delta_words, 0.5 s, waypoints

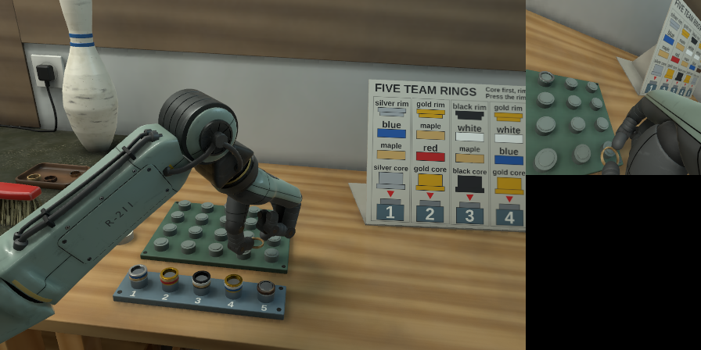R 8 364 511, 0 100 1, 73 0 69, 9, tips 22 35 129, 24 74 131, 8 54 78, -13 50 69. Camera 414, 2 42 91, 100 -4 0

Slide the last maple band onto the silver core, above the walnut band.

R right 16 down 4 near 70 tipaway 0 close 9t500503498i501495498m500500500r500500500
